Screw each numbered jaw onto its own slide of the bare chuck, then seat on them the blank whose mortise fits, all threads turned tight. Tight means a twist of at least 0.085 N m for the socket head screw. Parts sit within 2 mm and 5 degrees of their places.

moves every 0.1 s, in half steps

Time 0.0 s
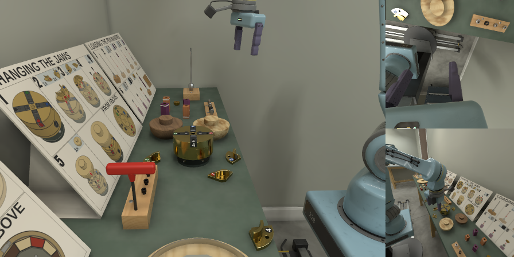C524 R533526450493600503460495591072e591466388

hold
R489502475500502504500
R473502435497506512500
R463502408495510518500
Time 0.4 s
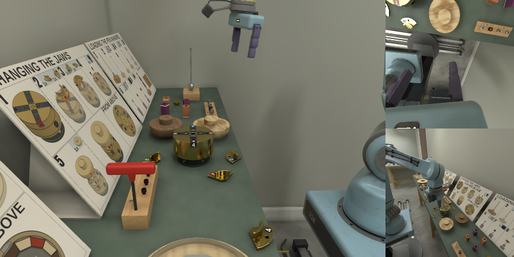C524 R530527441488599502463494593072e594466385

R461502404495510520500
R459504404495508520500
R459504404495508518500
R461504404493510518500
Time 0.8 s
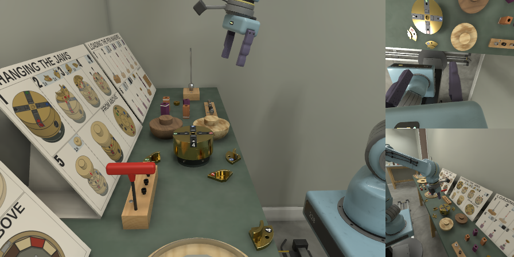C524 R522527423476597500470492595072e601464377

R461504404493510520500
R461502404493508520500
R459502404493508518500
R459502404493508518500
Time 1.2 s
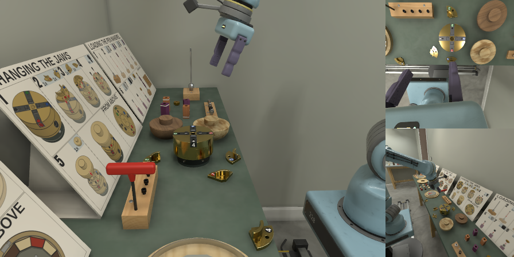C524 R512528399461592497479494598072e606464372

R461502404491508520500
R461502404491508520500
R461502404491508518500
R459502406493508518500
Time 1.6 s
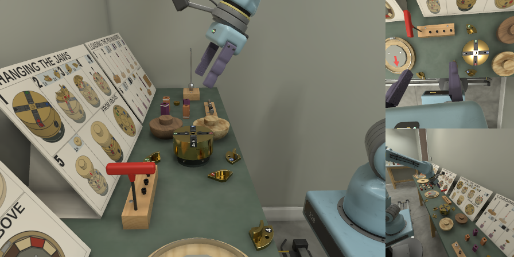C524 R503529379449586495486497599072e608464370

R459504404491508520500
R472502428493504516500
R488500467
hold
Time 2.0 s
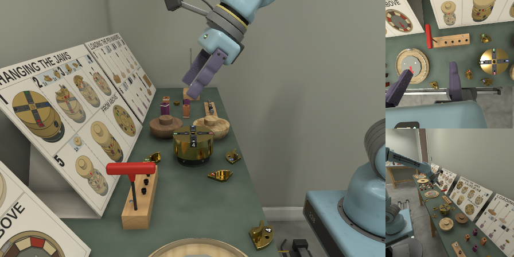C524 R498529367442581494489500599072e607464369

R498500502
R498500500500500500488
R506512504512482497500
R515532513534450492500
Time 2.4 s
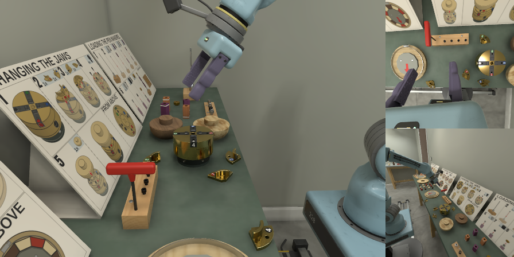C524 R499531367444582493479493597060e606464369

R521544517549430489486
R523548517551422489500
R523546517547420488483
R523548517543418486500
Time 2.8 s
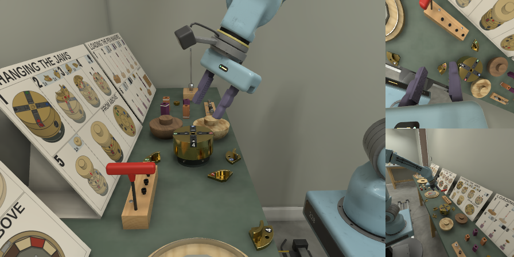C524 R504541371455589495428467561037e603464371

R521548515541418486500
R521548515539416486488
R521548515537416488500
R521548515535414486486
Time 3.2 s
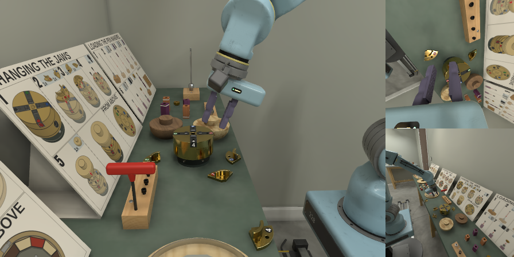C524 R509552374467594496406467497023e598465373

R521550515531412486500
R519552515529408485500
R519552513525406485500
R519552511523404483500
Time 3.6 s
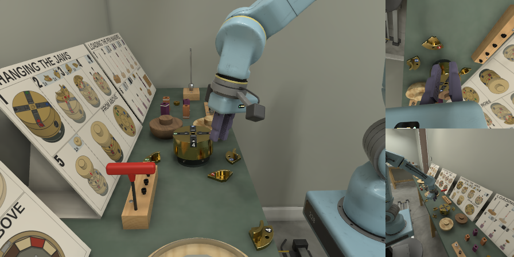C524 R513563377480598497429483432016e591465375

R519554513521402483500
R517556511517398483500e451512527
R514558509513398483500
R510556509509400482500
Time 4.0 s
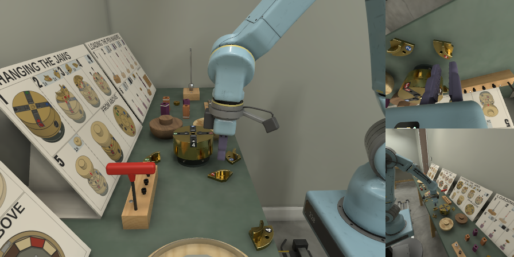C524 R517575380495600499495499400016e580468381

R508544502507422486500
R504522502502460492500
hold
hold
hold
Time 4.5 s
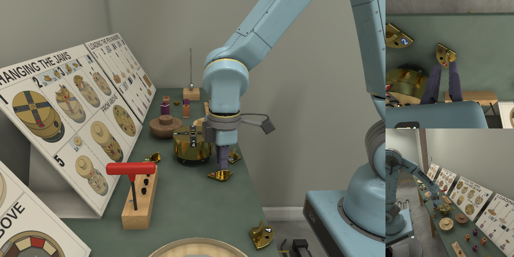C524 R517580380500600500522500403016e574470384

R500508500
R500518500
R500522500
R502520500
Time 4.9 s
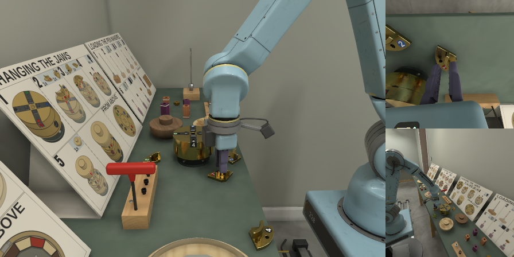C524 R517583380500600500522500402016e572471385

R500516500
R500510502
R500506502
hold
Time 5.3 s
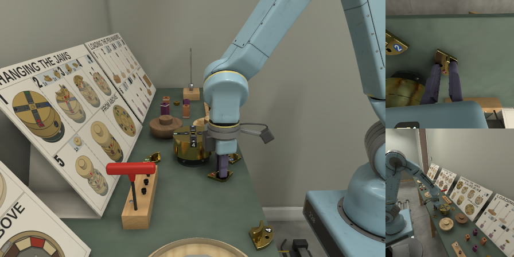C524 R517585380500600500522500402016e570472385

hold
R500498500500502500484
hold
hold
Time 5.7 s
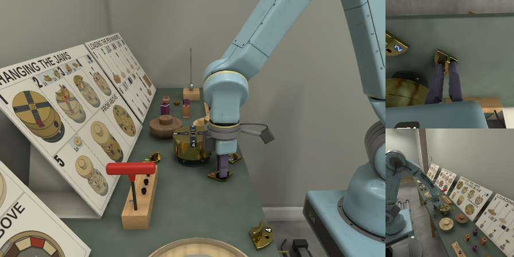C524 R517585380500600500521500402007e570472385

hold
hold
hold
hold
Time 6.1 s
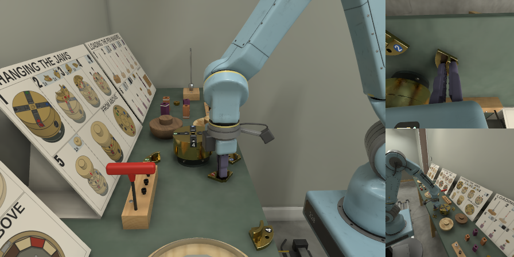C524 R517585380500600500521500402005e570472385

hold
R500496500
R500484500500506500500
R498452502500544500500
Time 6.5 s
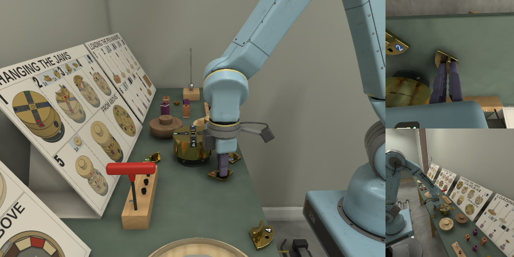C524 R517584380500600500519500402005e571471385

R496422508502584500500
R491406518500604500500
R484410531500612500500
R475426553500614500500
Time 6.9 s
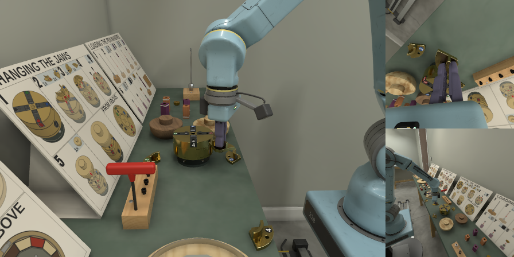C524 R515565384500600500450500414005e582467379

R466446568500612500500
R464478578498606500500
R466508572500596500500
R475530555500578500500
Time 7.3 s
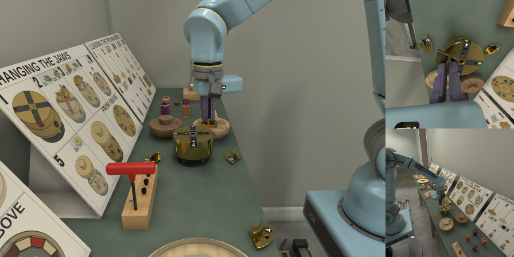C524 R508560399500600500403500475005e578469383

R484534531500556500500
R493522512500528500500
hold
hold
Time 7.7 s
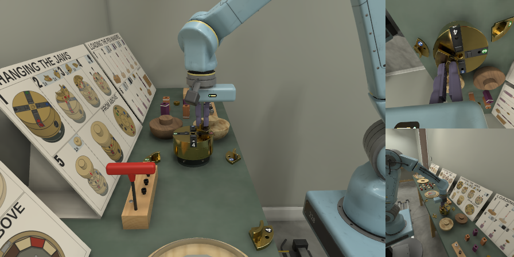C524 R506565403500600500400500501005e573471384

R502500500500500500500
hold
R500504500
R498508498
R498510498
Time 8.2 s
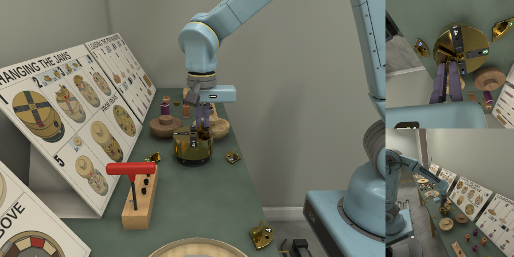C524 R506565403500600500400500501005e573471384

R500508500
R502508500
R502508500
R502506500
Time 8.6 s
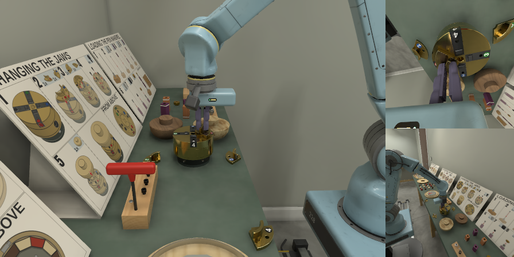C524 R506567403500600500400500501005e572471385

hold
hold
R500504500500500498510
hold
R500504500
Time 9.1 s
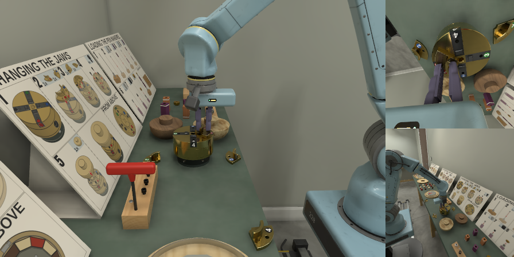C524 R506568403500600500400500501016e572471385

hold
hold
hold
R500484500
R504468500
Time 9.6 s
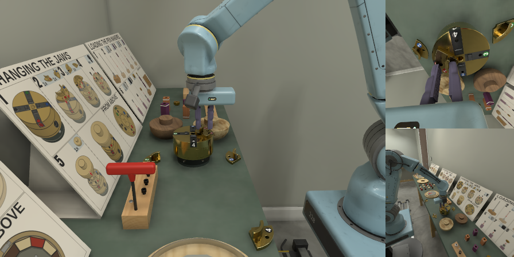C524 R506565403500600500400500501016e572471385

R524460499
R548470500500498500500
R568508500
R574550500500498500500
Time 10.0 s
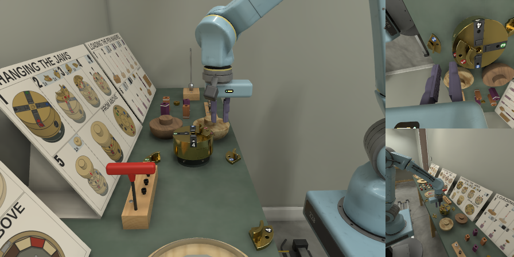C524 R517564403500600500400500500016e581468382

R562572499
R542574500500498500500
R522566499
R512552501e473510521
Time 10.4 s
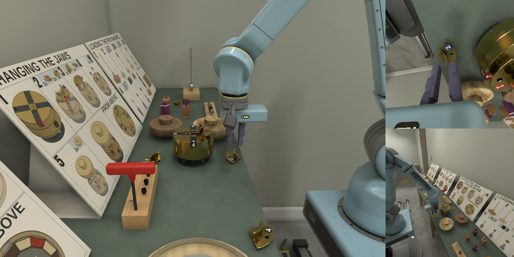C524 R525579403500600500400500499016e580468383

R504528500
hold
R500500498500498500500
hold
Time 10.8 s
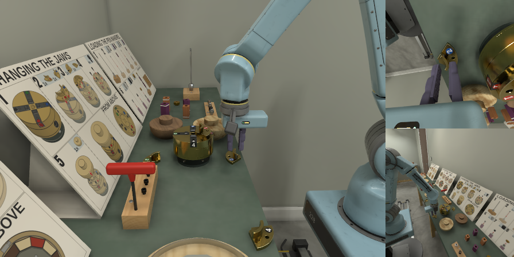C524 R526581403500600500400500498016e578469385

hold
R500504500
R502508500
R502518500
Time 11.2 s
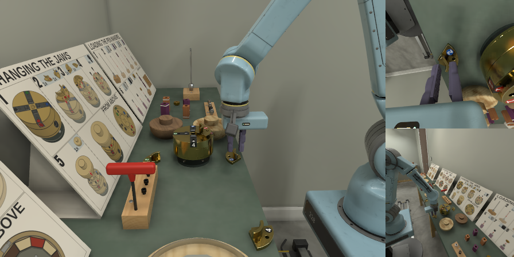C524 R526582403500600500400500498016e577469386

R500524500
R500522500
R502512500
R502504500
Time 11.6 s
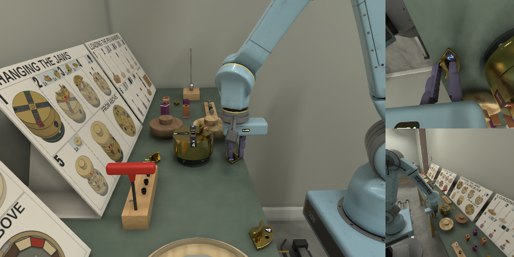C524 R526586403500600500400500498016e574471387

R500502500
R500502500500500500492
R500502500500500500492
R500502500500500500492
R500502500500500500493
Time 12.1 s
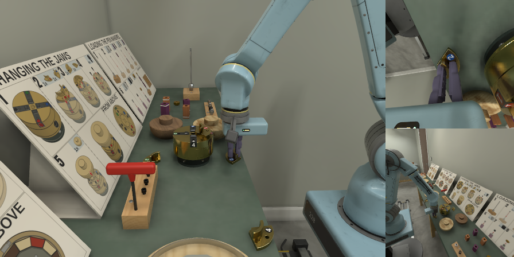C524 R526586403500600500400500498007e574471387

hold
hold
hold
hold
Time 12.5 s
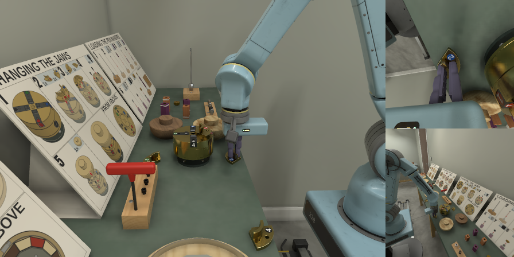C524 R526586403500600500400500498006e574470387

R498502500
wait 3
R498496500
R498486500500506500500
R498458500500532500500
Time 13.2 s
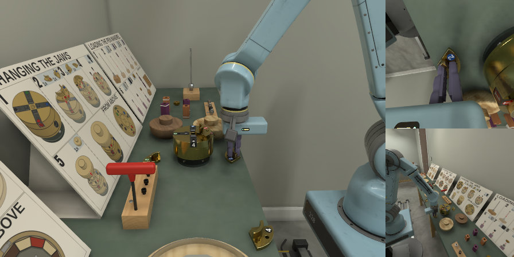C524 R526585403500600500400500500005e575470386

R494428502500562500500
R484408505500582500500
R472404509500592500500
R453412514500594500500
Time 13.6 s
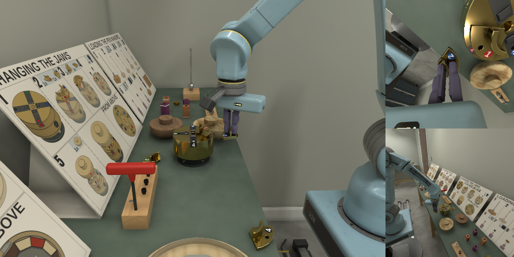C524 R523567404500600500416500553007e584467381

R437426519500594500500
R423456524500592500500
R417486524500590500500
R431520520500576500500
